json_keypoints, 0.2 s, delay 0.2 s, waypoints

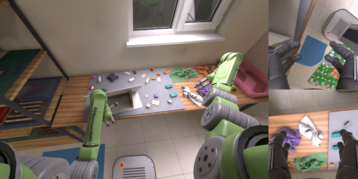R 565 -582 231, 0 0 -100, 0 100 0, 126, tips 18 -74 147, 18 74 147, -18 74 147, -18 -74 147. L 393 161 155, 0 1 -100, -88 -47 0, 71, tips 18 48 147, 18 -38 140, -18 -38 140, -18 38 140. Base. Camera 109 -6 835, 61 -3 -79, -5 -100 0
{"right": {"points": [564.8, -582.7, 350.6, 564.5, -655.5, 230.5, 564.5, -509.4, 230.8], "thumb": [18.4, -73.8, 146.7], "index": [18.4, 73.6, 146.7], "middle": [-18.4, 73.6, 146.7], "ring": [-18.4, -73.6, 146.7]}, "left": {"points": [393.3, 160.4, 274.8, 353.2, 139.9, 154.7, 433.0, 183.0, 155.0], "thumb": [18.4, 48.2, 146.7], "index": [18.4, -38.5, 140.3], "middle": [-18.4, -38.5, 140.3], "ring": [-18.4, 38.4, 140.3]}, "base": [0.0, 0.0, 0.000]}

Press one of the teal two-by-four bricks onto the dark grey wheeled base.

{"right": {"points": [564.1, -582.5, 350.1, 563.8, -655.2, 229.9, 563.8, -509.1, 230.2]}, "left": {"points": [390.5, 110.8, 254.8, 361.2, 116.2, 134.9, 419.8, 106.8, 134.8], "thumb": [18.4, 31.8, 131.4], "index": [18.4, -20.9, 130.3], "middle": [-18.4, -20.9, 130.3], "ring": [-18.4, 20.9, 130.3]}}
